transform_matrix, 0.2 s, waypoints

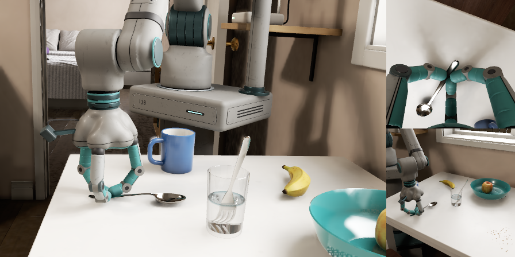R 500 185 -1, -3 5 -100, -85 -53 -1, 6, tips 0 -19 160, 8 5 161, -7 5 161. Camera 1049 768 337, -79 -56 -23, -59 81 6
matrix: 0.532 -0.846 -0.027 0.500 -0.845 -0.533 0.053 0.185 -0.059 -0.005 -0.998 -0.001; gripper: 0.006; thumb: 0.000 -0.019 0.160; index: 0.008 0.005 0.161; middle: -0.007 0.005 0.161

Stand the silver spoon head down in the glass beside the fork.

matrix: 0.532 -0.846 -0.028 0.500 -0.845 -0.533 0.052 0.185 -0.059 -0.004 -0.998 -0.002; gripper: 0.000; thumb: 0.000 -0.014 0.159; index: 0.005 0.003 0.157; middle: -0.002 0.001 0.157
